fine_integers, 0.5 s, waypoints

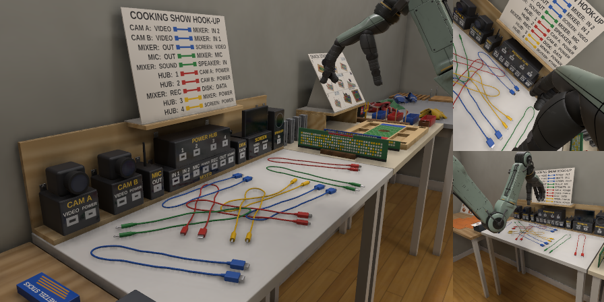R 582 -126 339, 0 0 -100, 100 0 0, 106, tips 19 -13 148, 25 125 149, 5 99 146, -16 107 146. Base. Camera 376 902 426, 47 -84 -27, -87 -49 -1
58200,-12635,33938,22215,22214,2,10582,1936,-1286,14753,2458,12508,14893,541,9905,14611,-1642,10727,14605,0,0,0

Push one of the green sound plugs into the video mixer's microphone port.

58200,-12635,33938,22215,22214,2,8044,1936,-1286,14753,1967,12510,14808,738,5145,9050,-1301,4817,8068,0,0,0
